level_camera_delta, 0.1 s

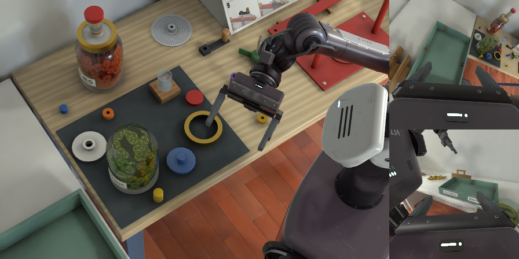R 131 1165 686, -45 16 -88, -89 -6 45, 110. L -103 1079 238, -36 73 58, 65 -24 72, 110. Base. Camera 1433, 3 86 51, 100 -4 0

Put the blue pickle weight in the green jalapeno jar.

R490509487505499494500 L500500500500500500500 B500500500
